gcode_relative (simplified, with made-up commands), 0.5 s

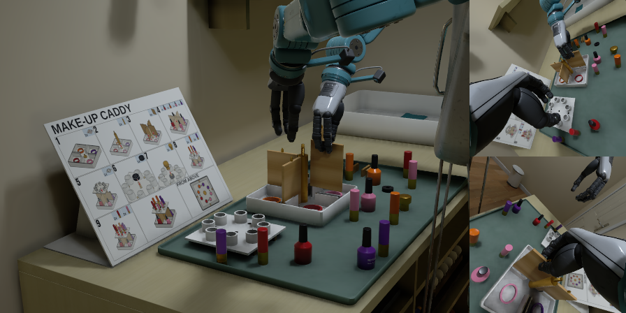R 397 1 161, 4 0 -100, 1 100 0, 1, tips 15 38 124, 24 55 126, 6 54 126. L 356 259 258, 0 0 -100, -71 71 0, 35, tips 15 -22 124, 24 -72 125, 6 -72 125. Base. Camera -209 1301 562, 52 -80 -28, -84 -54 -2

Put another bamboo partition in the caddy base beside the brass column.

T1 G91 G1 X0.2 Y0.8 Z-1.7 A0.0 B0.0 C0.0 S0.0
T1 M100 (thumb) 1.1 0.4 -0.3
T1 M100 (index) -0.6 -1.1 -0.9
T2 G91 G1 X0.0 Y0.0 Z0.0 A0.0 B0.0 C0.0 S35.2
